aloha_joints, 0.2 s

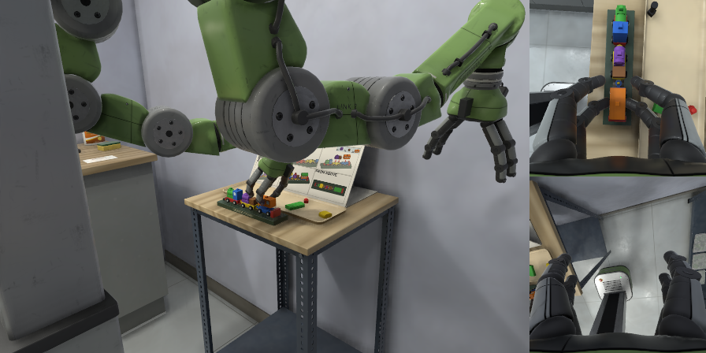R joints 13 12 62 47 126 150 -150, 591 -289 205, 14 9 -99, -19 -97 -12, 126, tips 18 -74 147, 18 74 147, -18 74 147, -18 -74 147. L joints -21 -17 73 41 100 137 -35, 467 172 66, -2 49 -87, 100 2 -1, 34, tips 18 25 147, 18 -25 147, -18 -17 146, -18 18 145. Torso joints 773. Base. Camera -179 -492 389, 67 68 -28, 70 -71 -4
[-0.363, -0.304, 1.278, 0.718, 1.750, 2.384, -0.618, 0.27, 0.018, 0.025, 0.147, 0.018, -0.025, 0.147, -0.018, -0.017, 0.146, -0.018, 0.018, 0.145, 0.235, 0.207, 1.077, 0.813, 2.198, 2.613, -2.619, 1.00, 0.018, -0.074, 0.147, 0.018, 0.074, 0.147, -0.018, 0.074, 0.147, -0.018, -0.074, 0.147, 0.773, 0.000, 0.000, 0.000]

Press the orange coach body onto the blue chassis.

[-0.357, -0.301, 1.262, 0.728, 1.771, 2.370, -0.612, 0.27, 0.018, 0.025, 0.147, 0.018, -0.025, 0.147, -0.018, -0.002, 0.140, -0.018, 0.002, 0.139, 0.234, 0.208, 1.077, 0.813, 2.198, 2.613, -2.619, 1.00, 0.018, -0.074, 0.147, 0.018, 0.074, 0.147, -0.018, 0.074, 0.147, -0.018, -0.074, 0.147, 0.773, 0.000, 0.000, 0.000]
